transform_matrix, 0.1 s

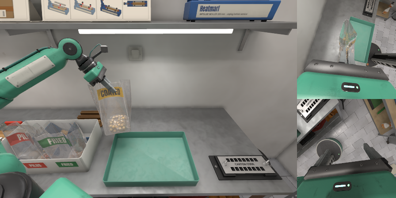R 331 -467 1127, 15 -1 -99, 1 -100 1, 110. L 483 384 1171, 30 -47 -83, -85 -53 -1, 3. Base. Head 26 34. Camera 132 38 1439, 74 36 -57, 44 -90 0
right matrix: 0.989 0.008 0.147 0.331 0.010 -1.000 -0.010 -0.467 0.147 0.011 -0.989 1.127; gripper: 0.110
left matrix: 0.436 -0.847 0.305 0.483 -0.703 -0.531 -0.472 0.384 0.562 -0.009 -0.827 1.171; gripper: 0.003
base: 0.000 0.000 0.000
head: 0.451 0.601

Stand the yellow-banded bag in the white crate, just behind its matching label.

left matrix: 0.431 -0.854 0.291 0.457 -0.708 -0.520 -0.478 0.431 0.560 0.000 -0.829 1.178; gripper: 0.006
